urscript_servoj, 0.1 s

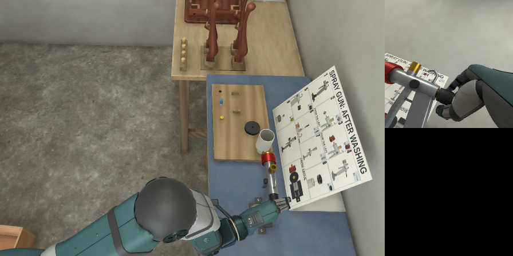R joints 59 46 124 -84 17, 390 -507 982, 58 -62 -53, 8 -60 80, 18, tips 15 24 125, 15 70 125, 6 43 74. Torso joints 650. Base. Camera 38 -293 1831, 55 7 -83, 16 -99 2
servoj([1.0339, 0.8076, 2.1642, -1.4632, 0.3020])
rq_move(208)
set_thumb([0.015, 0.024, 0.125])
set_index([0.015, 0.070, 0.125])
set_middle([0.006, 0.043, 0.074])
set_torso([0.650])
set_base([0.000, 0.000, 0.0000])

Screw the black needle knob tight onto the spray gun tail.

servoj([1.0216, 0.6928, 2.2736, -1.4560, 0.3028])
rq_move(210)
set_index([0.015, 0.069, 0.125])
set_middle([0.007, 0.043, 0.074])
set_base([0.000, 0.000, 0.0005])
